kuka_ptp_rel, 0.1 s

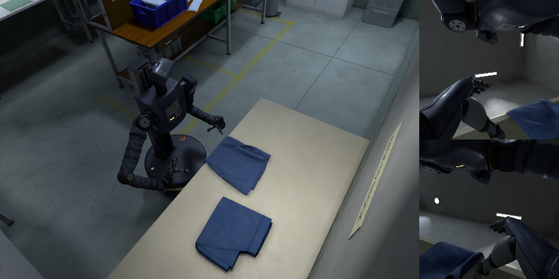R joints 48 64 -114 101 -133 -105 150, 357 -218 710, 70 64 32, -42 0 91, 96, tips 15 -11 123, 21 103 125, 3 104 125, -13 105 122, -28 103 103. L joints -21 8 7 104 -23 80 38, 358 165 710, 69 -64 32, 42 0 -91, 96, tips 15 10 124, 21 -104 125, 4 -104 125, -13 -105 122, -27 -100 105. Torso joints 423. Base. Camera 1153 -858 2147, -42 48 -77, 80 59 -7

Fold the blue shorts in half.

R: PTP_REL {A1 0.13, A2 -0.21, A3 -0.31, A4 -0.22, A5 0.06, A6 -0.19, A7 -0.11}
L: PTP_REL {A1 0.10, A2 -0.08, A3 -0.02, A4 -0.36, A5 -0.07, A6 0.26, A7 -0.09}
L: GRIP(95.5)
SET_torso({t1 -1.6})
